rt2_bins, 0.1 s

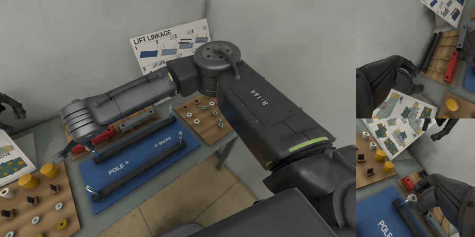R 450 148 121, 0 1 -100, 82 57 0, 16, tips 13 24 104, 20 52 105, 5 53 105, -9 36 47, -18 35 43. L 516 290 223, 0 0 -100, -95 32 0, 27, tips 12 -19 105, 20 -59 105, 6 -59 106, -8 -34 55, -17 -32 50. Base. Head -20 50. Camera 126 -24 541, 60 -22 -77, -34 -94 0

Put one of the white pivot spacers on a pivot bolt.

0 128 128 116 128 128 128 249 128 128 128 128 128 128 128 128 128 128 128 128 128 128 128 128 128 128 128 128 128 170 128 128 128 128 128 128 128 128 128 128 128 128 128 128 128 128 128 128 128 128
